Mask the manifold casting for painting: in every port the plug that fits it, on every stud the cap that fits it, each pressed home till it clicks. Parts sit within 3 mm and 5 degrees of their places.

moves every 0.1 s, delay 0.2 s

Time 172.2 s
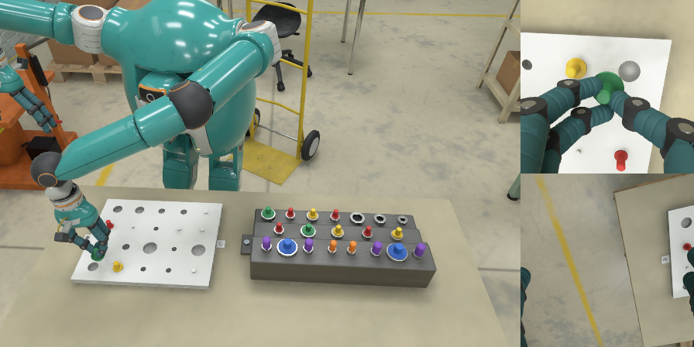C543 R355636445500600500597500477126t500425646i512574647m488574647e308588503 L407683389509599492401509507000t500510645i512488647m488499644e473602412

L552493511501499500500e550480495
L552494510i500517493e550483498
L552494510e549486502
L552495511e549488505
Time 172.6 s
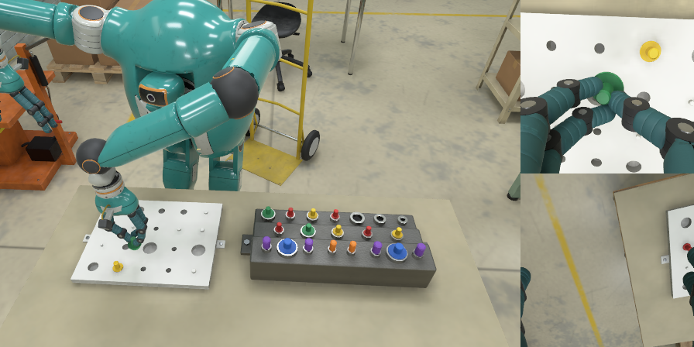C543 R355636445500600500597500477126t500425646i512574647m488574647e308588503 L429680393508599493401509506000t500509644i512488647m488500643e496593409

L551492510e549487509
L552495511e548490511
L551494510
L552493510
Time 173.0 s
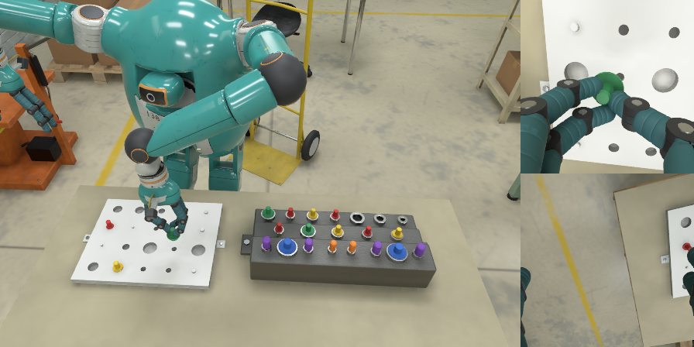C543 R355636445500600500597500477126t500425646i512574647m488574647e308588503 L452677398508599493401509506000t500509644i512488647m488500643e517588412

L552493510
L552494511
L551494511
L551494510e544495535
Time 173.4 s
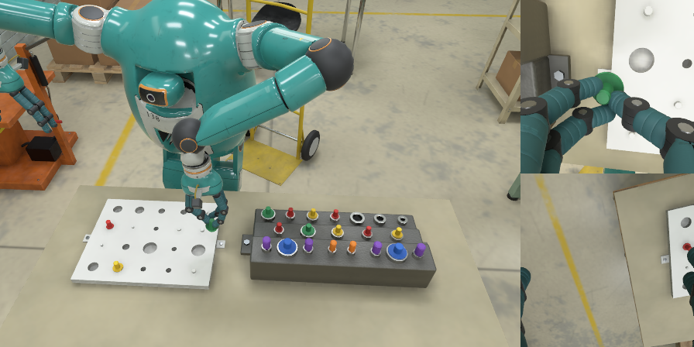C543 R355636445500600500597500477126t500425646i512574647m488574647e308588503 L475674402508599493401509506000t500509644i512488647m488500643e540586422

L551494510
L551495510
L553498511
L552498511
